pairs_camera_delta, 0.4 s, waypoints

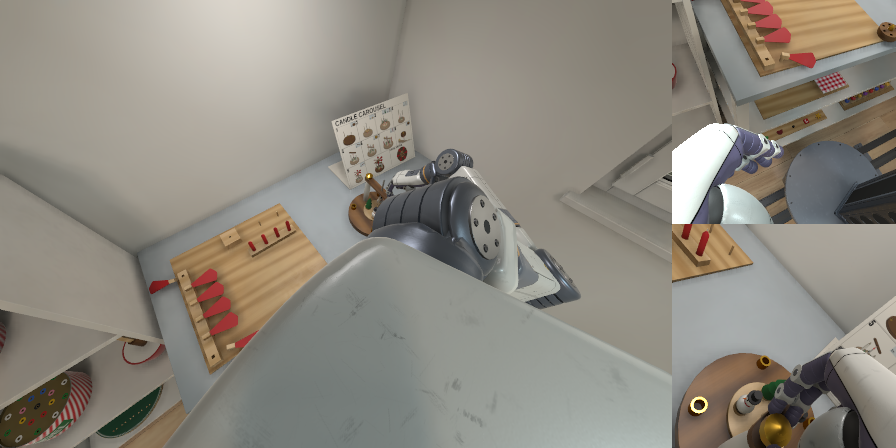R 213 -83 777, -2 59 81, -82 -47 32, 21, tips 12 29 124, 24 65 125, 6 65 125, -10 43 56, -22 41 51. L -262 542 248, 68 42 61, 41 47 -78, 96, tips 15 12 123, 21 -106 124, 4 -106 125, -13 -107 122, -28 -104 102. Base. Head -58 55. Camera 1521, 0 -58 -82

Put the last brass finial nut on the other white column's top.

R: position x=-1 y=+0 z=+0 rotation rx=+0.2 ry=+26.7 rz=+37.8 grip=-15 thumb thumb_x=+5 thumb_y=+8 thumb_z=-2 index index_x=-1 index_y=-3 index_z=-1 middle middle_x=+0 middle_y=-5 middle_z=-2 ring ring_x=+0 ring_y=-1 ring_z=+0 little little_x=+0 little_y=+0 little_z=+0 | L: position x=+0 y=+0 z=+0 | base forward=+0 left=+0 turn_left=+0.0 | head pan=+0.1 tilt=+0.0
